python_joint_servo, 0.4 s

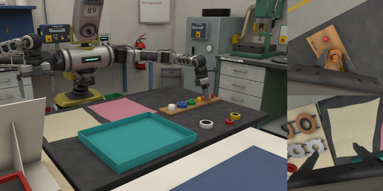R joints 157 81 -133 123 110 -105 41, 309 -348 166, 0 0 -100, 0 100 0, 110. L joints 75 66 -71 76 70 -86 -121, 509 498 30, 17 20 -97, 77 -64 0, 45. Torso joints 289. Base. Camera 1395 -621 473, -76 58 -30, 61 80 0
right.servo_j([2.738, 1.410, -2.322, 2.139, 1.926, -1.828, 0.708])
right.gripper.move(0.110)
left.servo_j([1.312, 1.144, -1.234, 1.334, 1.216, -1.508, -2.104])
left.gripper.move(0.045)
torso.move(0.289)
base.move(0.000, 0.000, 0.000)

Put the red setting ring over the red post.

left.servo_j([1.325, 1.145, -1.228, 1.337, 1.217, -1.526, -2.106])
left.gripper.move(0.055)
